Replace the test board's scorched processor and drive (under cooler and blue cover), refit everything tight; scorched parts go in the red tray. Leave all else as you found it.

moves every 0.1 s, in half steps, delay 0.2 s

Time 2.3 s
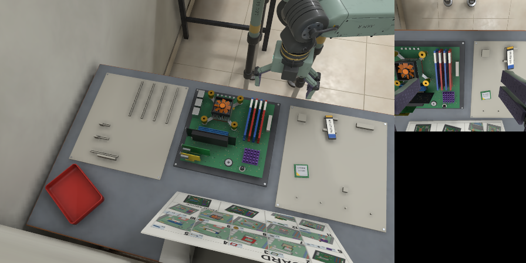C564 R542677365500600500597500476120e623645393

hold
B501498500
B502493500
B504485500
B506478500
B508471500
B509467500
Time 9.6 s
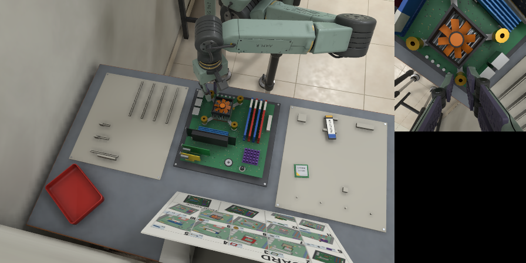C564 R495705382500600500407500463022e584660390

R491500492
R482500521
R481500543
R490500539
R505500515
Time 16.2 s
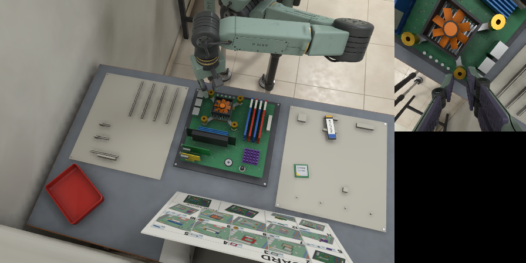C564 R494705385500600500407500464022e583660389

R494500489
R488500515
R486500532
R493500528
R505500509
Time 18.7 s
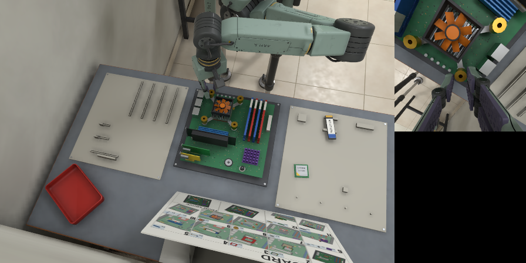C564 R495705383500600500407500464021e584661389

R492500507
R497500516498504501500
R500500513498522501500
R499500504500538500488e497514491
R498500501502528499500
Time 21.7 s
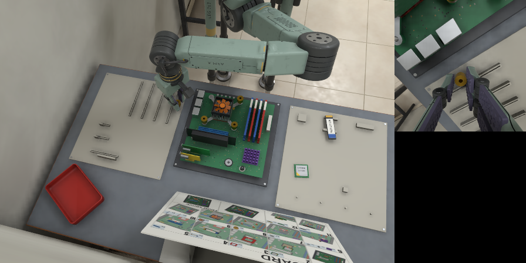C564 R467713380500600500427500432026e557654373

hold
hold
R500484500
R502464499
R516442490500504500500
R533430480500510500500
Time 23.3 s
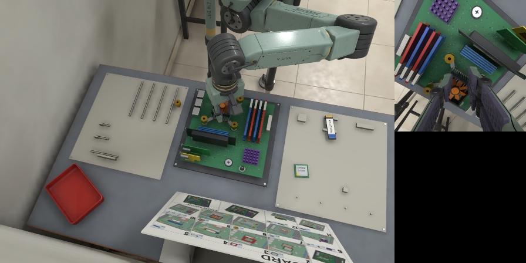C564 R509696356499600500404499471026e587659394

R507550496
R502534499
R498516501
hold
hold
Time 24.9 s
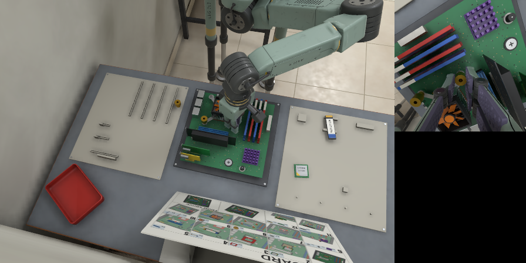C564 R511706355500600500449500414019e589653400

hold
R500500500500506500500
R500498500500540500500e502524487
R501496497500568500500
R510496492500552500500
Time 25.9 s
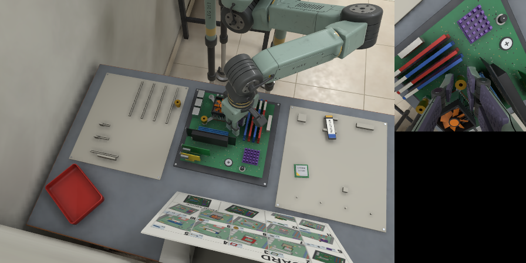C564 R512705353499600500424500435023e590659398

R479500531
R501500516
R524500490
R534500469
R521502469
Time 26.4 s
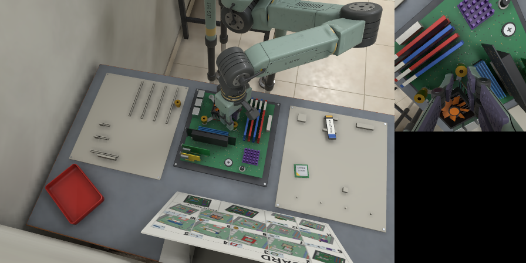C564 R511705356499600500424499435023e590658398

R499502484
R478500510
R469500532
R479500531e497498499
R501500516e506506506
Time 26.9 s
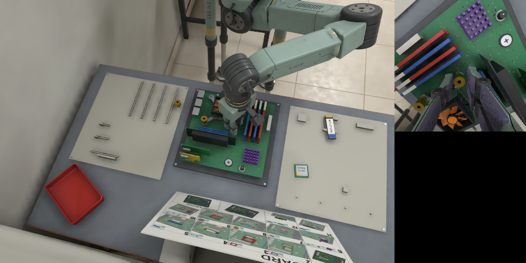C564 R510705356500600500425500434023e589657397

R524500490e511510509
R534500469
R520500472
R499500484
R476500510
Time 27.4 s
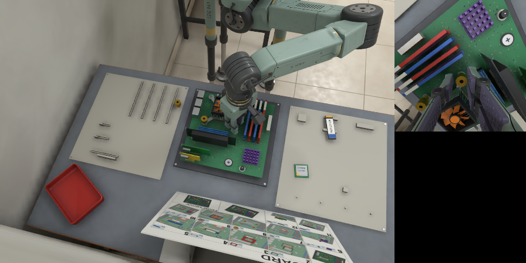C564 R513705354499600500425499434022e590659398

R469500532
R481500530
R503500516
R524500490
R532500470
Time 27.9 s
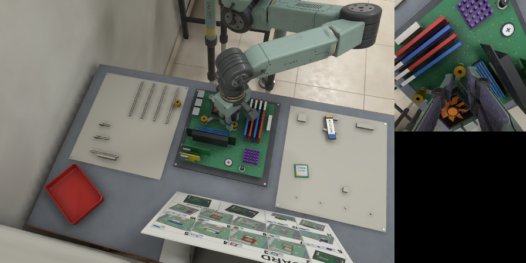C564 R509705358500600500425499434023e589657398

R521500469
R499500484
R478500510
R471500531
R481500530
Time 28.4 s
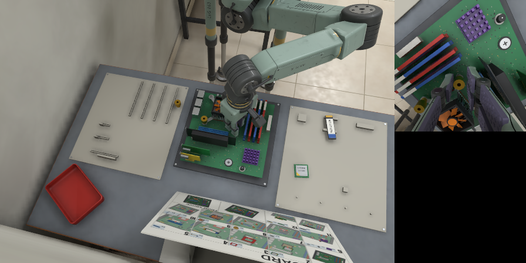C564 R511705354500600500425500434023e589658397

R501500516
R524500490
R533500467e510518503
R523502469
R499502484
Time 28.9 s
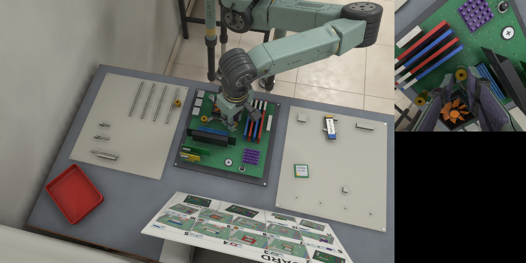C564 R513705354499600500425499434022e590659398

R476500510
R469498532
R479498531
R501500516
R524502490
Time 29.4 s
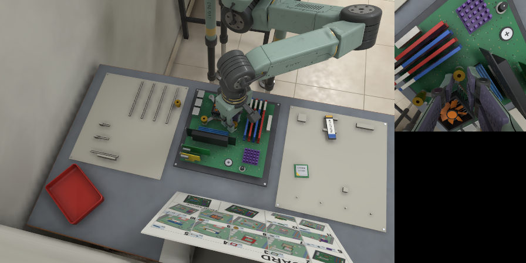C564 R508705358500600500425500434022e589658397

R534502469
R523500469
R499500484
R476500510
R469500532
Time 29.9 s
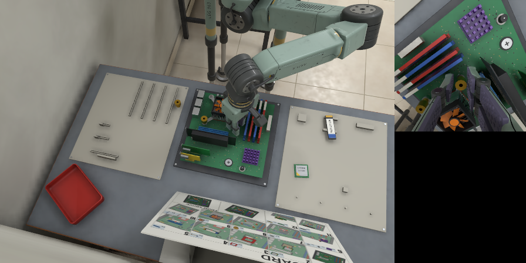C564 R512705353499600500425500434023e590659398

R481500530
R501500516
R524500490
R533500467
R521500469
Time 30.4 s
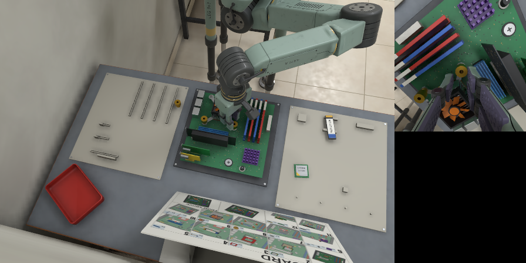C564 R510705357499600499424499435023e590658398

R501500483
R476500510
R469500532
R479500531e499500498
R499500517
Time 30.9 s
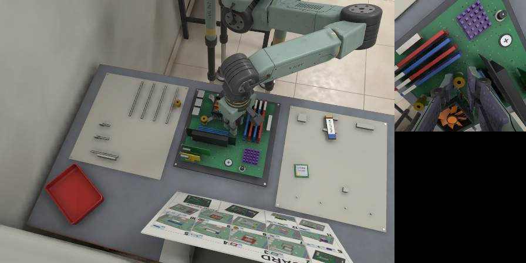C564 R509705357500600500425500434022e589657397

R515500495
R516500480
R513502483
hold
hold
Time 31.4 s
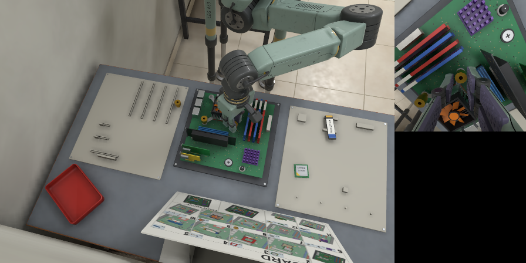C564 R511705355499600500425500434022e590659398

hold
R509498495
R517498488
R508500487
R493500492
R476500510
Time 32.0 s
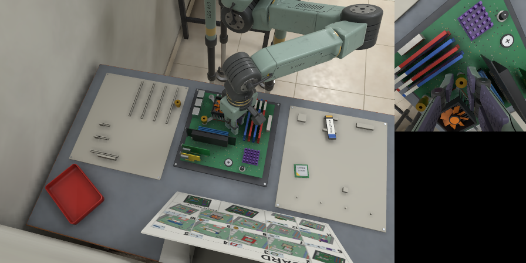C564 R513705354499600500425500434022e590659398

R468500530
R481500530
R501500516
R524500490
R532500470
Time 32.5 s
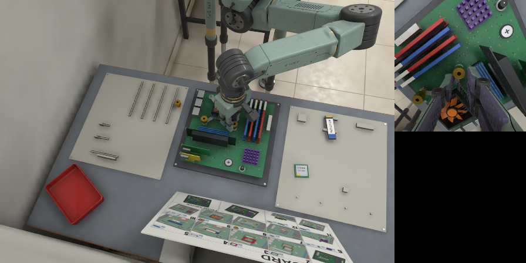C564 R509705358500600500425499434023e589658398

R522502471
R499502484
R476500510
R469500532
R481500530
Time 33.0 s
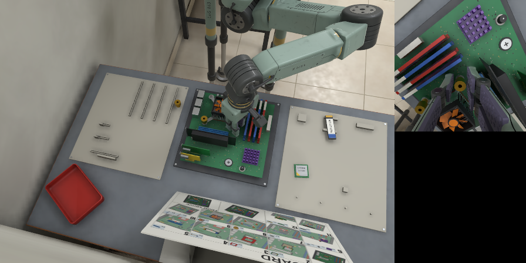C564 R512705353500600500425500434023e589658397

R501500516
R524500490e511514509
R532500470
R523500473
R500500487
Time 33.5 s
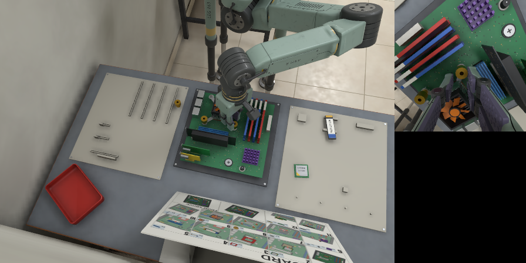C564 R511705356499600500424499435023e590659398

R482500508
R474500524
R484500522
R501500510
R518500492
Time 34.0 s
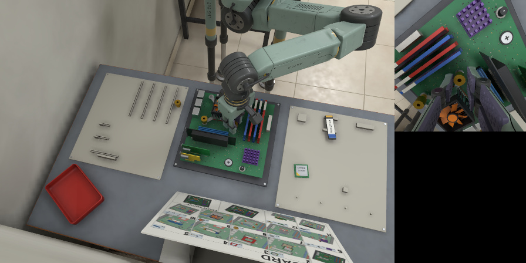C564 R509705357500600500425500434022e589658397

R524500477
R516500478
R500500487
R484500508
R477500525
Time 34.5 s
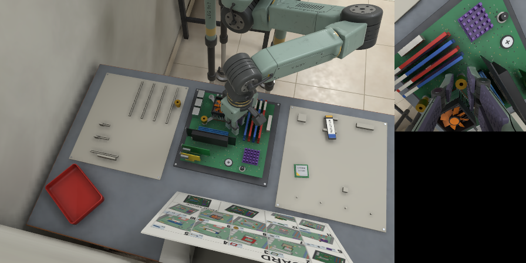C564 R513705354499600500425500434022e590659398

R485500524
R500500513
R518500490
R525500475
R516500478
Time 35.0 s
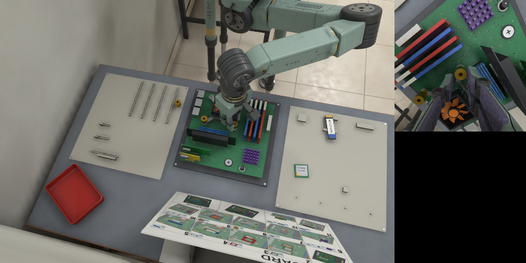C564 R510705357500600500424499434023e590658398

R501500489
R484500508
R476500523e493498492
R485500524
R500500513
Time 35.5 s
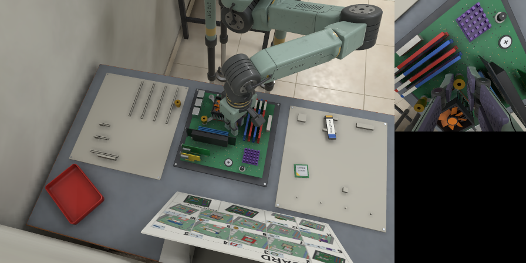C564 R510705356500600500425500434022e589658397

R518500492
R525500475
R515502476
R498500488
R482500508
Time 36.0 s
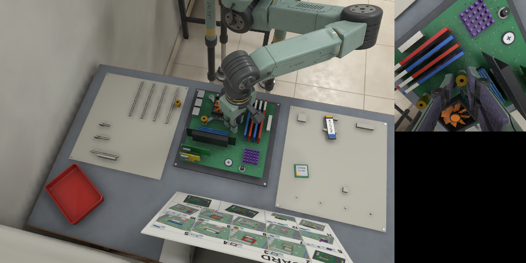C564 R513705354499600500425500434022e590659398

R475500525
R487500524
R500500513
R509500497
R512500485500504500500
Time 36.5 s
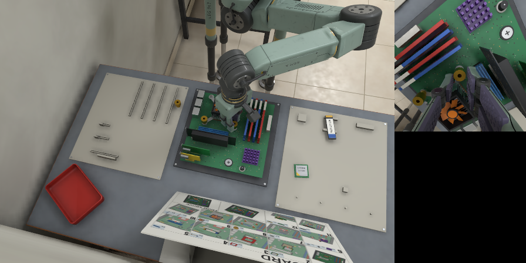C564 R509705357500600500425500434022e590658398

R508500487500524500500
R502500495500540500487
R499500498500528500500
R500500500500502500500
R500498500500468500500
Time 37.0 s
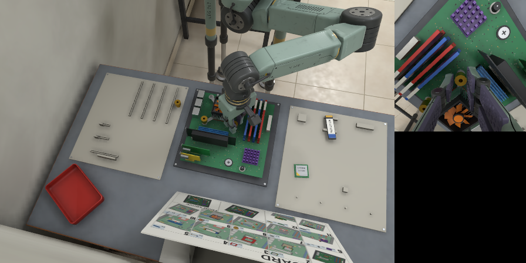C564 R511705355499600500413500450018e590661397

R500498500500440500500e497476510
R500496500500426500500
R500496500500430500500
R500498500500456500500
hold
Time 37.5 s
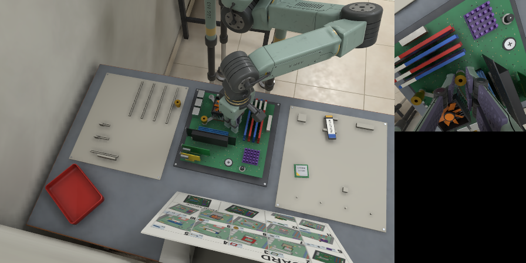C564 R511704355500600500444500417017e589654400

R500500500500498500500
hold
R500496500
R498484501
R494466502
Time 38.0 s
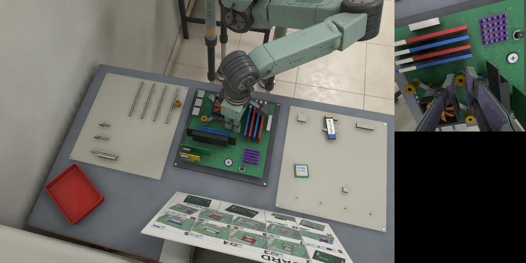C564 R511704355500600500455500411017e589653400

R475450507
R451442512e466484467
R427466521e456500445
R409496525e445496443
R401512525e437488445
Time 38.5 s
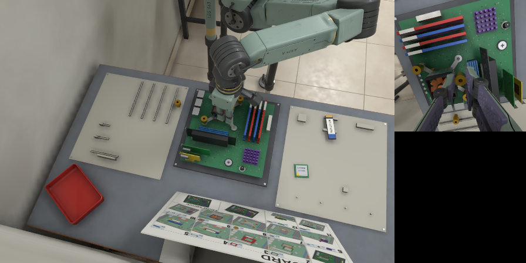C564 R501693358500600500455500411017e582649394

R401514525e432506437
R403514527e430510437
R403518527e426498449
R411530524
R424546520e439518457
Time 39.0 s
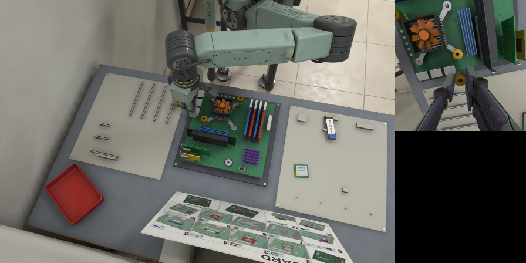C564 R472697366501600500455500411017e563648379

R457558510e467550459
R484564503e493550473
R500548500e505530490
R502532499
R500516500
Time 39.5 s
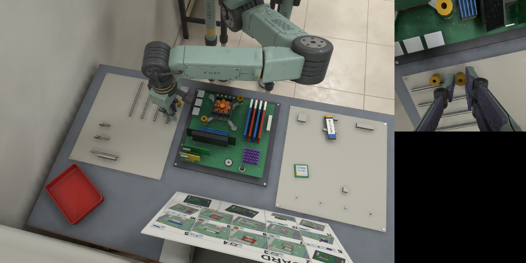C564 R464711368500600500455500411017e554656370

R502508499500500500510
R502502499500500500509
hold
hold
hold
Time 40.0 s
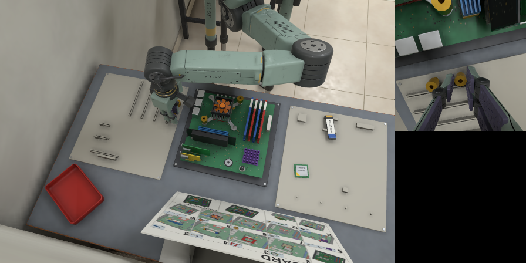C564 R464713368500600500455500411026e555657370

hold
R500482500500502500500
R504464499500510500500
R518458496500546500500
R529462492500586500500
R536474488500606500500e523546492
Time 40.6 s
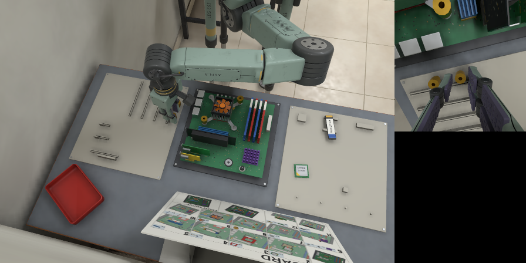C564 R466707368500600500441500419026e556657371

R540486488499612498500e526546495
R540494488499612498500e530520509
R538492489499612498500e533504516
R538490489499608498500e530506515
R540492488500610500500e531496521
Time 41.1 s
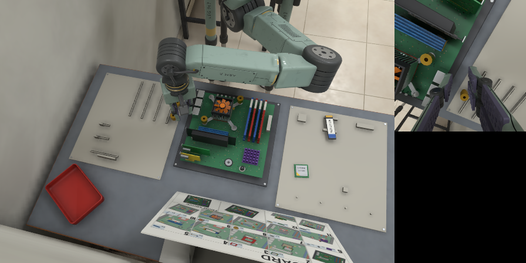C564 R475703365500600500400500497026e564664372

R538492487500610500500e534490524
R537492490500608500500e528498520
R533500491500596500500e526496521
R528512490499578498500e526480527
R517520494499550498500e520480523
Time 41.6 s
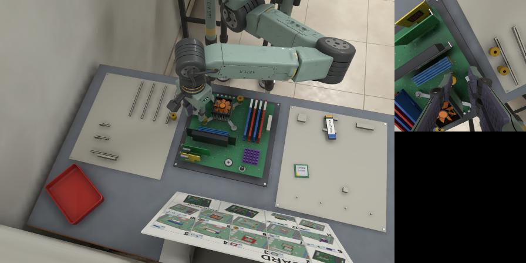C564 R486701361499600500452500588026e572664378

R506526498500520500500e510496509
R502520499500504500500
R500508500
hold
hold
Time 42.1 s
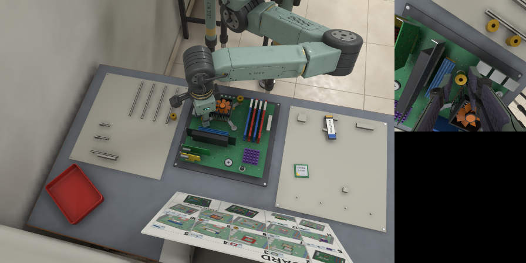C564 R489705361500600500473500596026e575662381

R500500500500498500483
R500500500500494500500
R500500500500490500500
R500500500500480500500
R500500500500450500500
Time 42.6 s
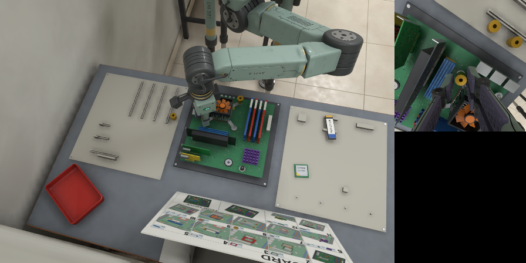C564 R489705361500600500469500595018e575662381

R500500500500422500500
R500500500500410500500
R500500500500412500510e501472515
R500500500500446500504
hold
